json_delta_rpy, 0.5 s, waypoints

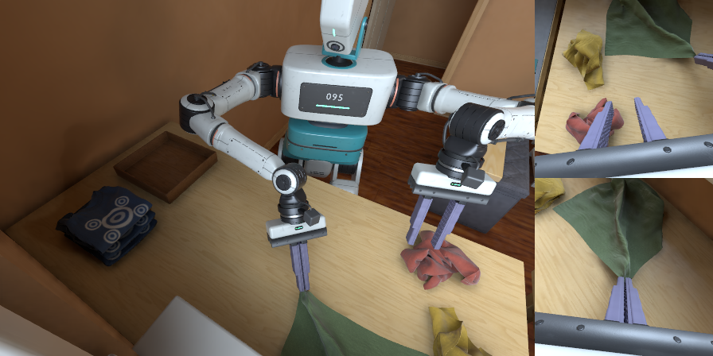R 615 -28 51, 51 23 -83, 42 -91 0, 2. L 527 214 176, 29 -2 -96, -4 -100 1, 41. Base. Camera 906 -59 690, -69 -13 -71, -18 98 0

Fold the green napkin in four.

{"right": {"position": {"x": -54.4, "y": -53.2, "z": -0.5}, "rotation": {"roll": -2.2, "pitch": 4.4, "yaw": -1.2}, "grip": 0.03}, "left": {"position": {"x": 29.9, "y": -29.7, "z": -13.4}, "rotation": {"roll": -0.2, "pitch": -1.9, "yaw": -6.4}}, "base": {"forward": -0.1, "left": 0.0, "turn_left": 0.0}}
